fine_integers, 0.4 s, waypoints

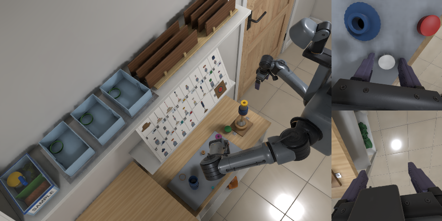R 451 -268 123, 0 0 -100, 0 -100 0, 94. L 327 312 26, -1 0 -100, -97 -26 1, 54. Base. Camera -17 803 1694, 45 -28 -85, -72 -67 -16
45102,-26790,12291,-31415,-2,-2,9400,32741,31247,2597,24885,-19072,-42,5399,0,0,0

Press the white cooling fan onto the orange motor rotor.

45096,-26795,12294,-31415,-1,-2,9400,32738,31246,2597,24898,-19083,-23,0,1,-2,0
